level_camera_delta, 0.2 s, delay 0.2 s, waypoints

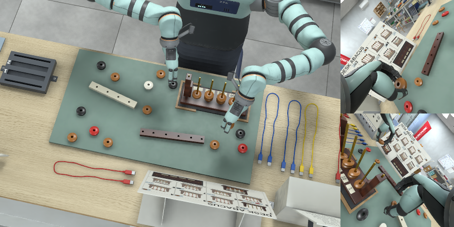R 56 1560 843, 1 100 -1, 1 -1 -100, 49, tips 13 8 105, 18 70 105, 3 70 105. L 247 1575 657, 0 100 -1, 51 1 86, 26, tips 13 -19 104, 18 -57 105, 3 -58 105. Base. Camera 2583, 3 92 40, 100 -3 0

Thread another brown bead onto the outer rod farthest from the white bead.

R452528509500497501499t500500500i500500500m500500500 L513482535501503500486t501486497i499508498m501505498 B500500500
